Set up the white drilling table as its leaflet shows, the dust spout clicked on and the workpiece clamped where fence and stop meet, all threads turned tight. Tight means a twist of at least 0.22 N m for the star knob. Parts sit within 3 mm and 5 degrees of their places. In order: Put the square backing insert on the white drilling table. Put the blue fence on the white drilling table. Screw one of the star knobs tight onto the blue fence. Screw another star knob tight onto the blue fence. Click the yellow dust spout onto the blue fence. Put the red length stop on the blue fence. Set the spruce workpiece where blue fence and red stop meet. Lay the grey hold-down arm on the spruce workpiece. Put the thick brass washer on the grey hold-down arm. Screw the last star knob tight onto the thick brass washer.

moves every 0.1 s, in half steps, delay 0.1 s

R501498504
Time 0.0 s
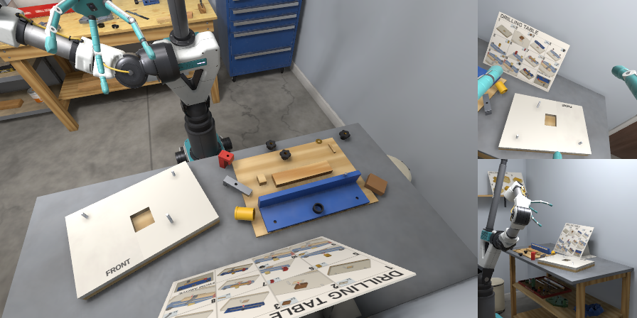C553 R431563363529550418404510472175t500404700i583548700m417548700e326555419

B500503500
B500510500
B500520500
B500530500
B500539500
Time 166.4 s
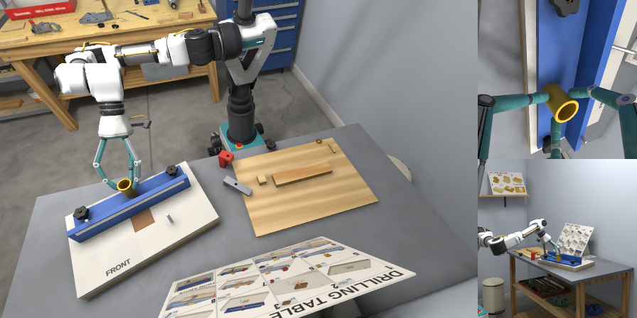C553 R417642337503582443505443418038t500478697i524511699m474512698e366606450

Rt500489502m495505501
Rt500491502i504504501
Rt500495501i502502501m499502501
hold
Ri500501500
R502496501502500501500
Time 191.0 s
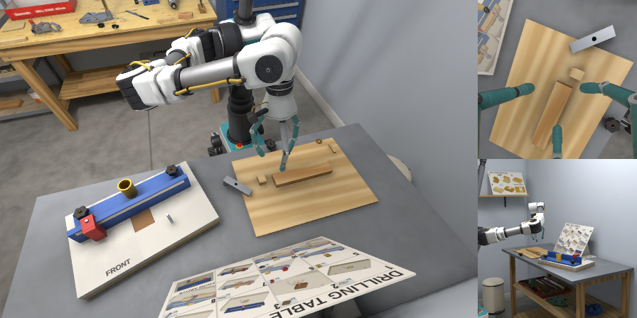C553 R529628353508599487483514598076t500455700i539522700m461522700e439585378

R603572532532484516500
R592572529529486514500
R574560524522490510500
R551542518515494508500
R529522512
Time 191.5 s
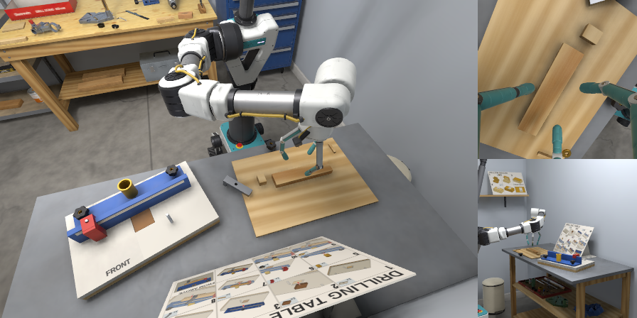C553 R548642359497600509473491596076t500455700i539522700m461522700e464588374

hold
hold
hold
hold
R501502502
R501508502
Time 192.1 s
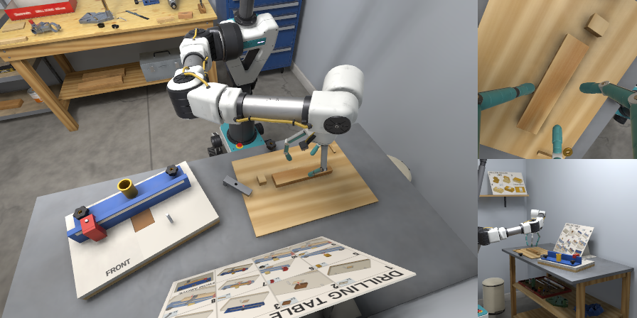C553 R551644360496599511472488595076t500455700i539522700m461522700e469589374

R501518504502500499500
R501528504
R501540504501498498500
R501546504
R501542504
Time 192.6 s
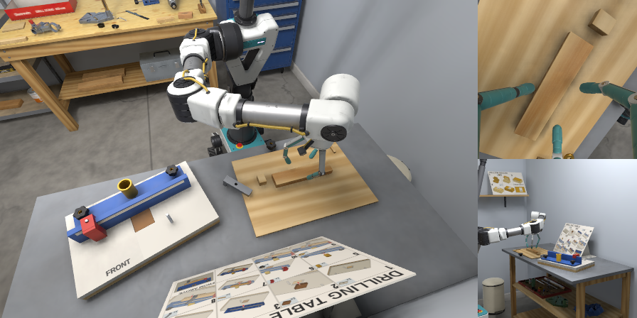C553 R551651361497599512471488595076t500455700i539522700m461522700e468593374

R501534502
R501524502
R501514502
hold
hold
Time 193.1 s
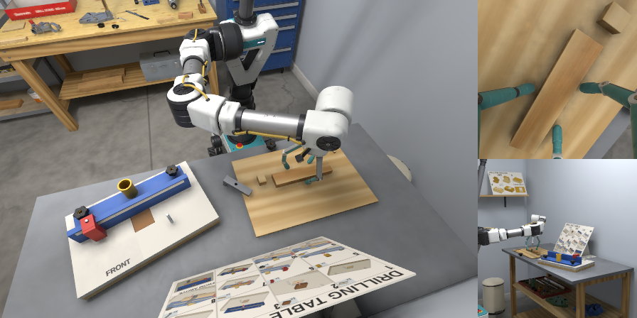C553 R551656361497599512471488595076t500455700i539522700m461522700e467596373

hold
Rt500506500i495497500m505497500
Rt500511500i490495500m510494500
Rt500512500i489494500m511494500
Rt500503499i497499499m503499499
Rt500505498i496497498m505497498
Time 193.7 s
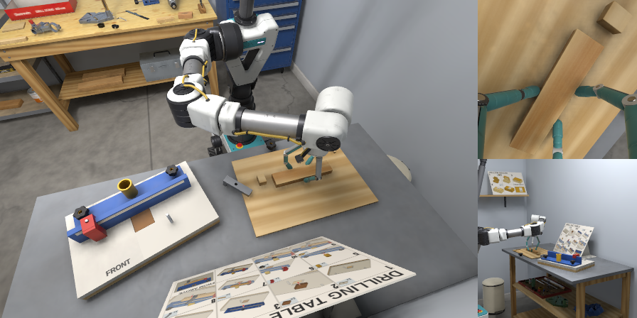C553 R551656361497599512471488595058t500464700i529518700m471518700e467596373

hold
Rt500507499i494495499m506496499
hold
Ri496496500
Ri498497500m502495500
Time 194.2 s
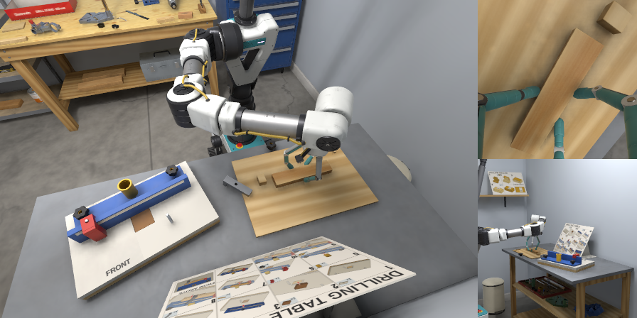C553 R551656361497599512471488595053t500464699i526517699m474518699e467596373

hold
hold
R499486502
R494474500
R477452494496500499500i499495499
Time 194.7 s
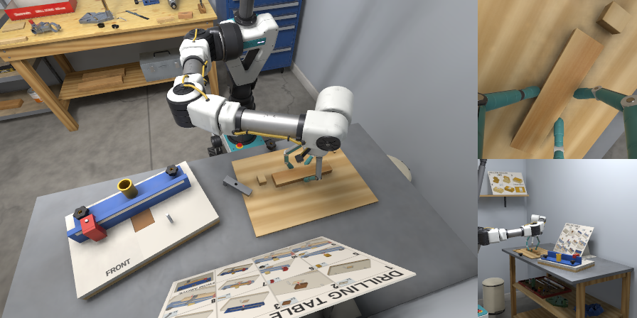C553 R550655361497599512471488595053t500464699i526518699m474518699e467595373

R461434488493498496500
R438420481488496495500
R419412474486494494500
R408410469485494492500
R401412467483492492500m501495499
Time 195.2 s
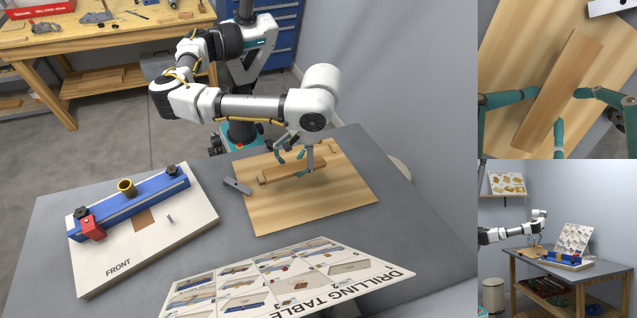C553 R538640355501600504468497595053t500464699i526517699m474518699e453588375

R396420466484492494500
R393434462485492498500e405468526
R388454460489492499500e406470529
R385472456492492502500e409482531
R381486456495492504500e413498530
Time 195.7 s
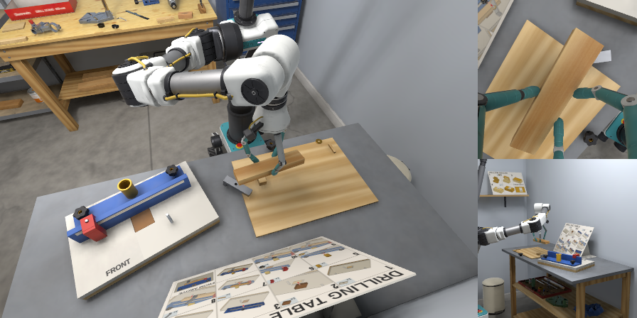C553 R515628346504600494463507593053t500464699i526517698m474517699e433582380

R376494455495492506500e420510527
R374498453496492507500e425512528
R374496453498492507500e428510531
R376498453498492507500
R378498452497492505500
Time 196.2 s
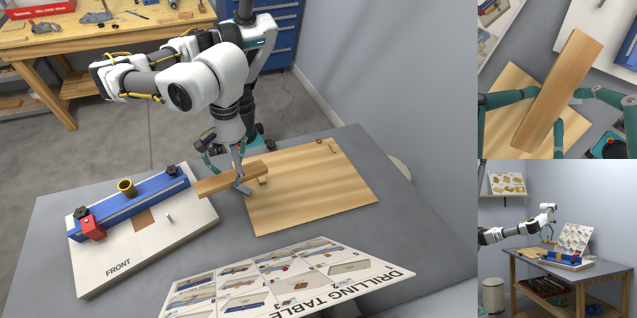C553 R489627335501600492457507590053t500464699i526517698m474517699e417583386

R378498452500492506500
R375496451504492505500i500496500m500494499
R375496449508492506500
R375498449512492507500
R375500449514492506500i498497499m503497499
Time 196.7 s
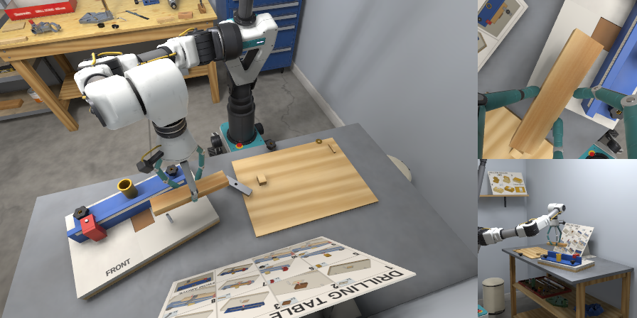C553 R462627325498600496452502587053t500464699i526517699m473517699e409586391

R377506450514492506500
R389516455514494504500
R403524462513494502500
R430528473511496501500
R453524482507498502500
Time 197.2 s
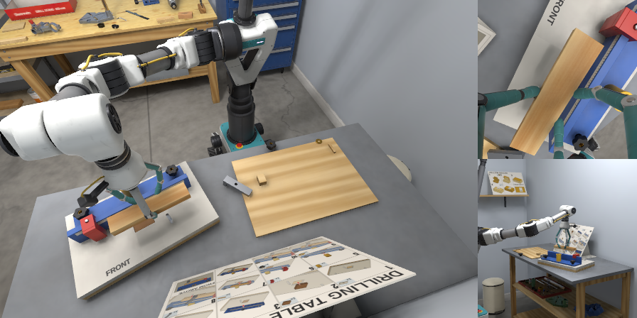C553 R440631316496600507448492585053t500464699i526517698m474518698e410586390

R475514493
hold
R498498501
hold
hold
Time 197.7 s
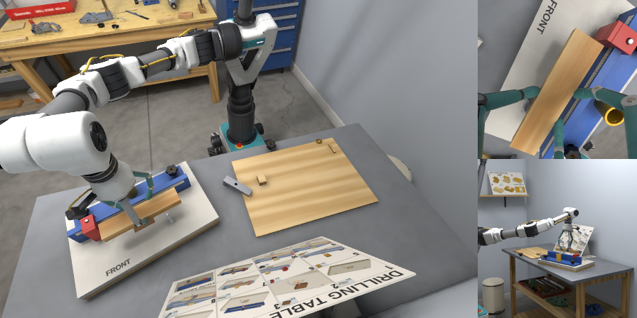C553 R436634314495600508447490584053t500464699i526517698m474518698e410587389

hold
R502502506
R502508506499498498500
R502522508
R502534506
R502546506
